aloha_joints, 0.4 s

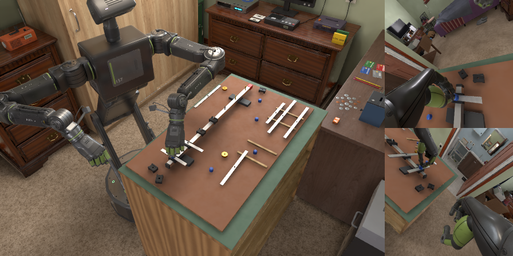R joints 89 88 -86 126 83 -57 16, 402 -311 1012, 0 0 -100, 90 43 0, 15, tips 18 26 107, 17 68 107, 6 43 74, -10 40 66, -21 39 60. L joints 91 22 -98 97 67 -51 39, 501 -40 960, 0 0 -100, -70 71 0, 0, tips 15 -39 125, 23 -52 125, 6 -49 124, -10 -40 65, -21 -40 59. Torso joints 435. Base. Camera 1236 -467 1926, -58 42 -70, 61 79 -3
[1.582, 0.386, -1.707, 1.689, 1.175, -0.895, 0.674, 0.00, 0.015, -0.039, 0.125, 0.023, -0.052, 0.125, 0.006, -0.049, 0.124, -0.010, -0.040, 0.065, -0.021, -0.040, 0.059, 1.560, 1.530, -1.505, 2.203, 1.441, -0.989, 0.278, 0.16, 0.018, 0.026, 0.107, 0.017, 0.068, 0.107, 0.006, 0.043, 0.074, -0.010, 0.040, 0.066, -0.021, 0.039, 0.060, 0.435, 0.000, 0.000, 0.000]

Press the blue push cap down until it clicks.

[1.555, 0.377, -1.718, 1.672, 1.147, -0.876, 0.678, 0.00, 0.016, -0.049, 0.122, 0.024, -0.052, 0.125, 0.006, -0.048, 0.124, -0.010, -0.041, 0.063, -0.021, -0.040, 0.058, 1.559, 1.527, -1.506, 2.196, 1.443, -0.988, 0.274, 0.16, 0.017, 0.025, 0.107, 0.017, 0.068, 0.107, 0.006, 0.043, 0.074, -0.010, 0.040, 0.065, -0.021, 0.039, 0.060, 0.435, 0.000, 0.000, 0.000]
